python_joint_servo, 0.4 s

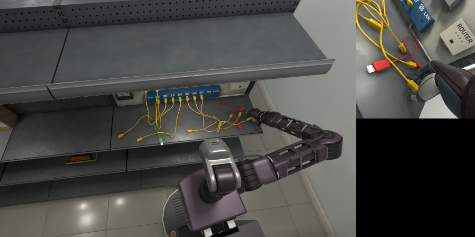R joints 12 102 -50 106 66 -11 20, 393 -457 1064, 9 -11 -99, 98 18 7, 25, tips 12 21 104, 17 58 105, 3 58 105, -11 58 102, -23 60 92. Torso joints 840. Base. Camera 2 109 2001, 48 -14 -87, -29 -96 -1
arm.servo_j([0.214, 1.780, -0.865, 1.854, 1.151, -0.198, 0.355])
arm.gripper.move(0.025)
arm.move_thumb(0.012, 0.021, 0.104)
arm.move_index(0.017, 0.058, 0.105)
arm.move_middle(0.003, 0.058, 0.105)
arm.move_ring(-0.011, 0.058, 0.102)
arm.move_little(-0.023, 0.060, 0.092)
torso.move(0.840)
base.move(0.000, 0.000, 0.000)

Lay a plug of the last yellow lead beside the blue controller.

arm.servo_j([0.206, 1.772, -0.861, 1.845, 1.157, -0.195, 0.345])
arm.gripper.move(0.017)
arm.move_thumb(0.013, 0.025, 0.104)
arm.move_index(0.018, 0.054, 0.105)
arm.move_middle(0.003, 0.054, 0.105)
arm.move_ring(-0.011, 0.053, 0.102)
arm.move_little(-0.023, 0.054, 0.092)
